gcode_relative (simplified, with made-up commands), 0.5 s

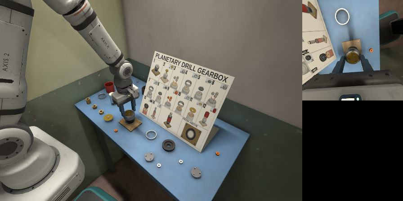R 446 -93 82, 0 0 -100, -95 31 0, 48. Base. Camera 35 -482 593, 66 42 -63, 51 -86 -3

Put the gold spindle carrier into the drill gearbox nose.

G91 G1 X-2.1 Y-8.0 Z24.2 A0.0 B0.1 C-4.9 S48.1
